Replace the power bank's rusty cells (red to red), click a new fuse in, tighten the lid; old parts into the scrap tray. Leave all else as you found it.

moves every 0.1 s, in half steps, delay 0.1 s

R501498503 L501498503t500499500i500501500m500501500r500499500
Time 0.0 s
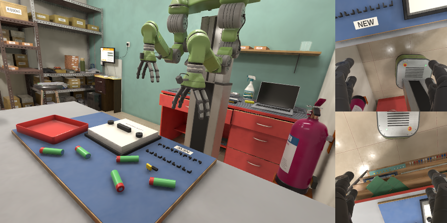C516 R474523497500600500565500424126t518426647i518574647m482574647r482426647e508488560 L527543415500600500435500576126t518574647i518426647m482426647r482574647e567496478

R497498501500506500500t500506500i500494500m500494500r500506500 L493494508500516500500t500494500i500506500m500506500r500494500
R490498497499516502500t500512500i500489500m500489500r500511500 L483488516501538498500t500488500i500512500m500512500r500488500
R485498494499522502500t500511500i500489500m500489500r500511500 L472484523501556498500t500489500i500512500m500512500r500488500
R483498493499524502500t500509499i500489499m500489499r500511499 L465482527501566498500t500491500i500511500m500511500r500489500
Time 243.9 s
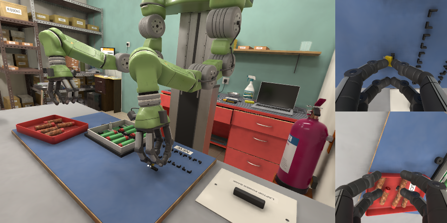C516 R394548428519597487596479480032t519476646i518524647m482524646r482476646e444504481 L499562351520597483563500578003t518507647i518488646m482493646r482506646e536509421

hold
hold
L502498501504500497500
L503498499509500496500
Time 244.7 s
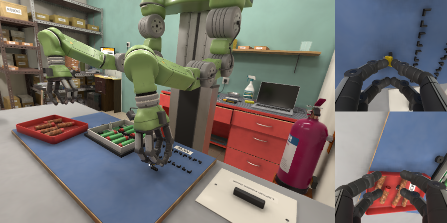C516 R394548427519597487596479480032t519476646i518524647m482524646r482476646e444504480 L500561352525597493563490577003t518507647i518488646m482493646r482506646e533506416

L504496497530500487500
L504498497528500486500
L502500496528500486500e462466441
L502502496528500486500
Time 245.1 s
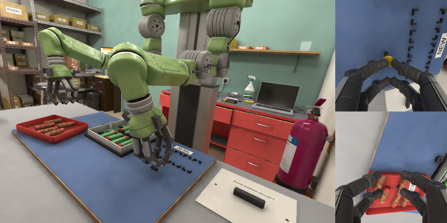C516 R394548427518597487596479480032t519476646i518524647m482524646r482476646e444504480 L500561351534593513561467572003t518507647i518488646m482493646r482506646e525497405

L504502497525500486500
L503500499523500487500
L503502499520498488500
L501502498517498489500
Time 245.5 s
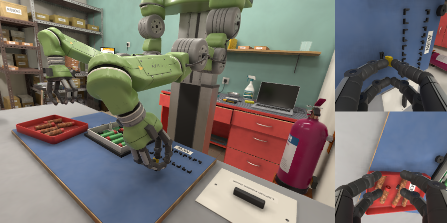C516 R394548427518597487596479480032t519476646i518524647m482524646r482476646e444504480 L501561351544584531556447564003t518507647i518488646m482493646r482506646e518490393

L501502498514500491500
L502502501512500495500
L503502504508500498500
L504500502504500497500
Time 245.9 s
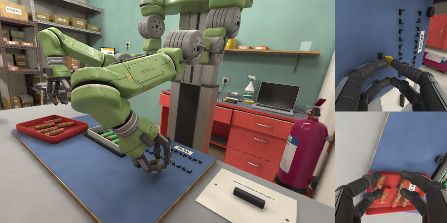C516 R394548427518597487596479480032t519476646i518524647m482524646r482476646e444504480 L501562351550577541551436557003t518507647i518488646m482493646r482506646e512486384

L504498502e498514499
Le503514504
hold
hold
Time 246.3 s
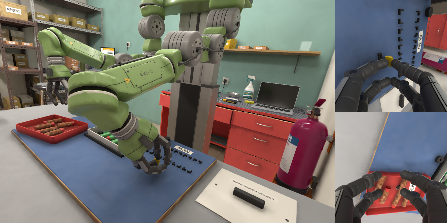C516 R394548427519597487596479480032t519476646i518524647m482524646r482476646e444505480 L501562351551575542551434556003t518507647i518488646m482493646r482506646e512488383

L503502504500498500500
L500504504500496500500
L501504503
L503504504
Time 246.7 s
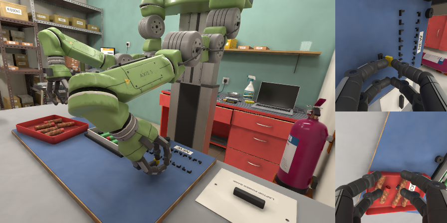C516 R394548427519597487596479480032t519476646i518524647m482524646r482476646e444504480 L501563351550575543550434557003t518507647i518488646m482493646r482506646e512488383

L503502504
L501502503
hold
hold
